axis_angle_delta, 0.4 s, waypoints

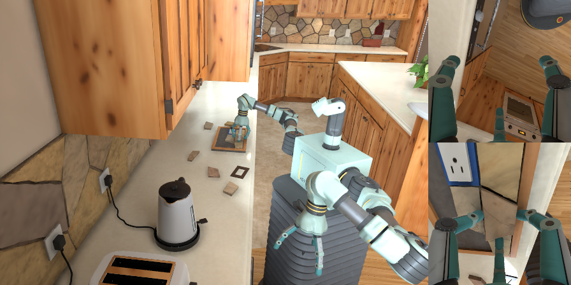R 76 -722 39, 10 1 -99, -51 86 -4, 63, tips 0 -40 146, 35 20 147, -34 19 147. L 363 319 148, 17 5 -98, -89 -42 -18, 142, tips 0 82 147, 71 -41 147, -71 -41 147. Base. Camera 901 911 891, -33 -83 -44, -93 37 1

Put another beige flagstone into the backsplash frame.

right position: 0.3 0.1 2.5; rotation: 0.33 0.09 -0.94 0.3; gripper: 8.0; thumb: 0.0 -1.0 0.0; index: 1.0 0.6 0.0; middle: -1.0 0.7 0.0
left position: 0.0 0.1 0.0; rotation: -0.98 -0.08 -0.19 0.3; index: 0.0 0.0 0.0
base: 0.0 -0.1 0.0
